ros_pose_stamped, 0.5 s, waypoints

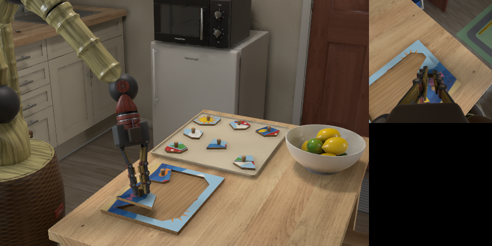R 551 -188 73, 25 -37 -90, -82 -58 1, 13. Base. Camera 903 -1303 743, -19 91 -38, 98 20 0
pose: {position: {x: 0.5512, y: -0.1879, z: 0.0730}, orientation: {x: 0.865, y: -0.447, z: 0.200, w: 0.108}}
gripper: {position: 0.0130}
base: {forward: 0.0000, left: 0.0000, turn_left: 0.000}

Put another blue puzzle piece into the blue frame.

pose: {position: {x: 0.5467, y: -0.1898, z: 0.0392}, orientation: {x: 0.868, y: -0.439, z: 0.213, w: 0.092}}
gripper: {position: 0.0001}
base: {forward: -0.0001, left: 0.0003, turn_left: 0.000}
